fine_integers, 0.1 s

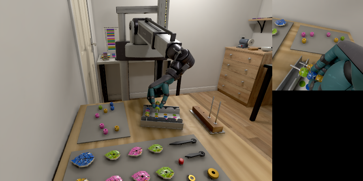R 715 58 70, 44 -4 -90, -8 -100 0, 12, tips 15 34 122, 23 62 123, 7 60 123, -8 28 64, -17 31 56. Camera 1247 -14 372, -92 -3 -40, -2 100 -2
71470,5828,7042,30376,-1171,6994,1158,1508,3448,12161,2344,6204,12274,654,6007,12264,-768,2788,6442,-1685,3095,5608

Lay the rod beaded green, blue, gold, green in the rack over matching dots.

71486,5776,6247,30329,-1377,7081,0,1595,4307,11894,2270,5729,12171,624,5564,12092,-776,2788,6350,-1648,3107,5657
